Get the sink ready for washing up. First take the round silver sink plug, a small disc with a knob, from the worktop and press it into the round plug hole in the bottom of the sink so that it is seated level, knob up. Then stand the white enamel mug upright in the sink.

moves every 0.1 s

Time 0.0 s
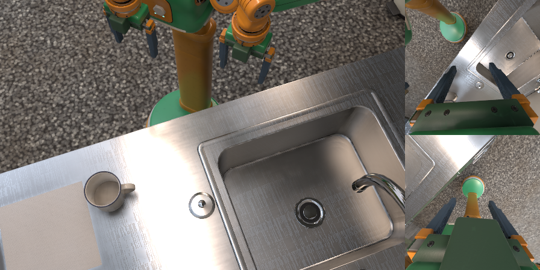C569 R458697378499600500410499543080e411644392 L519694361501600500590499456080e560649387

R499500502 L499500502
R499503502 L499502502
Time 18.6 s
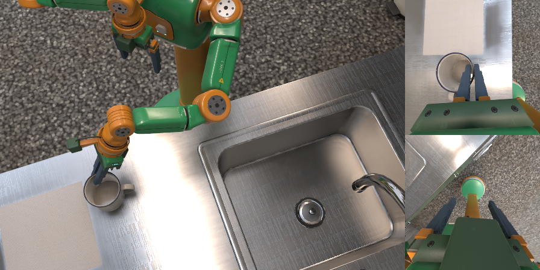C569 R458714378499600500410499544080e411662393 L432740312461588473458509590008e501702344

L501498501
L503487501
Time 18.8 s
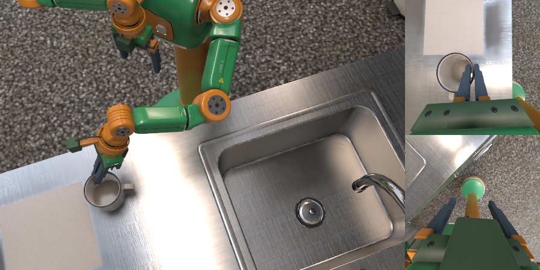C569 R458714378499600500410499544080e411662393 L432740311461588473458509590008e502702344

L505476501
L506474501
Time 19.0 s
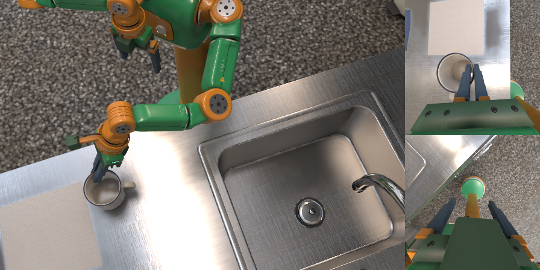C569 R458714378499600500410499544080e411662393 L433734311460588473457508590008e502699344

L506477502499500499500
L503486502
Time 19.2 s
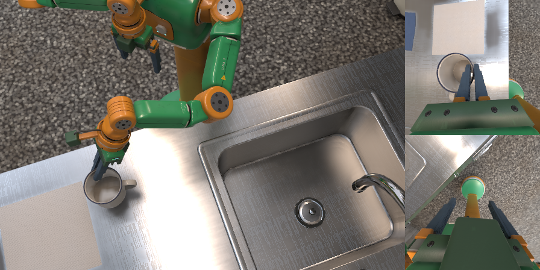C569 R458714378499600500410499544080e411662393 L435729311461588473458509590007e502697343

hold
L499499501
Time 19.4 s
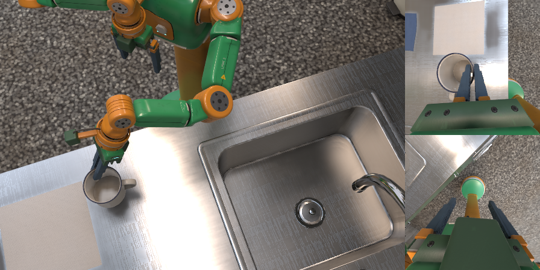C569 R458714378499600500410499543080e411662393 L434729311461588473458509590007e502696343

hold
L503499502500499500500
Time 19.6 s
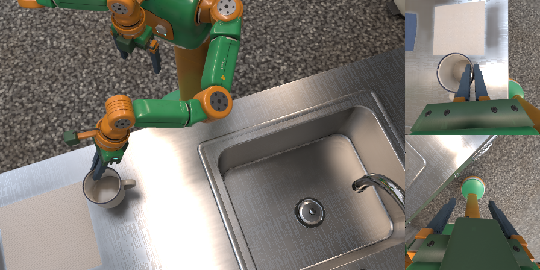C569 R458714378499600500410499544080e411662393 L434729311461588473458509590007e502696343

L516498502500496500500
L530497501500494500500
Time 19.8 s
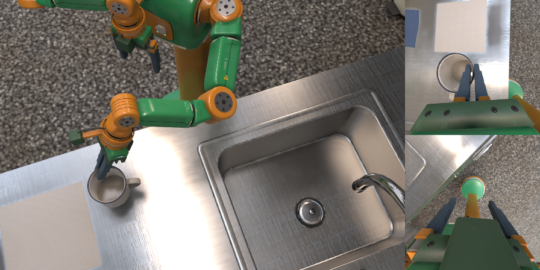C569 R458714378499600500410499544080e411662393 L439728311462588471454509588007e504696343

L543496501500491500500
L552497501500489500500
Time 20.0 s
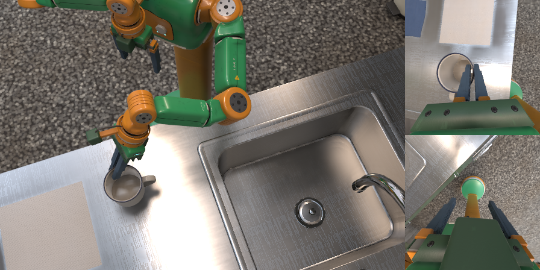C569 R458714378500600500410499543080e411662393 L449727311463587468448509585007e512697343

L555498501501488499500
L555498502501488499500
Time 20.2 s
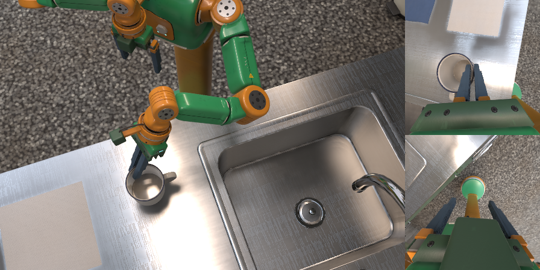C569 R458714378499600500410499543080e411662393 L461727311466587465440509580007e522698344

L556499503501488499500
L556500503500488499500
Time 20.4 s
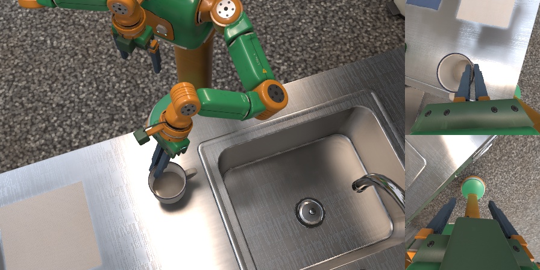C569 R458714378500600500410499544080e411662393 L473727312469587462434509574007e532698347

L555501503500487499500
L555502503501487499500
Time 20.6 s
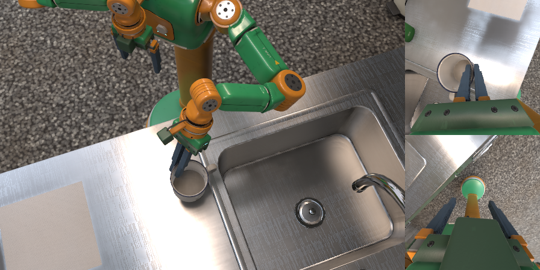C569 R458714378500600500410499543080e411662393 L485727313473587459427509568007e542696352

L555503503501488499500
L556504502501488499500
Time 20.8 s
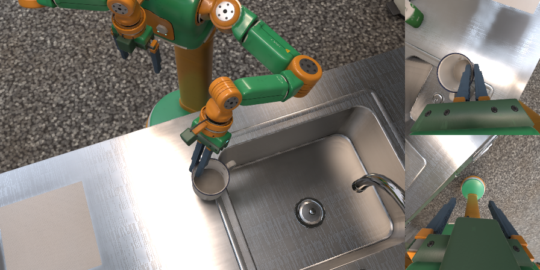C569 R458714378499600500410499543080e411662393 L494727313475587458423508563007e550693359

L556506501500487499500
L555509500500487499500
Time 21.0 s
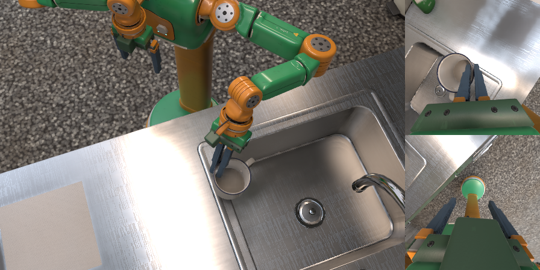C569 R458714378499600500410499544080e411662393 L509729313480587456416508553007e558688369

L553515498500488498500
L548521495500488499500
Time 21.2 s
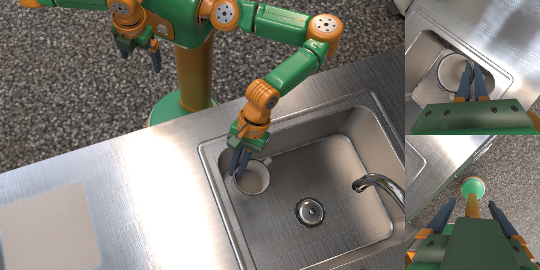C569 R458714378499600500410499543080e411662393 L520733312485588454412508546007e561682377

L539532492500487499500
L529542492500487499500
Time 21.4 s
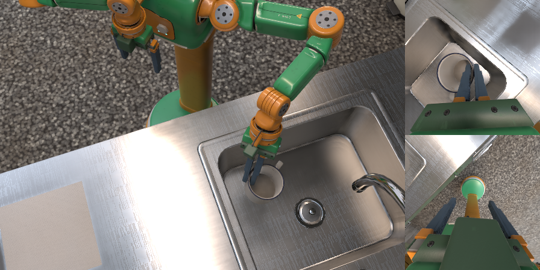C569 R458714378499600500410499544080e410662393 L528741310489588453408508538007e562679380

L519549494500488499500
L511552496501488499500
